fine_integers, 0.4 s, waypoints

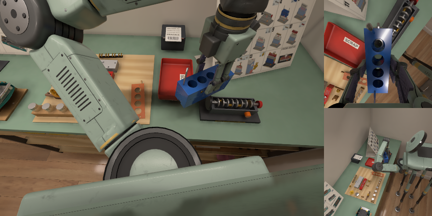R 449 -170 170, 0 0 -100, -94 -34 0, 54. Base. Head -8 61. Camera 221 -9 449, 48 -7 -88, -15 -99 0
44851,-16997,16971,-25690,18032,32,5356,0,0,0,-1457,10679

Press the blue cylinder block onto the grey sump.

42494,-26629,16311,-20145,24178,-6,4389,-4,12,-1,-1459,10673
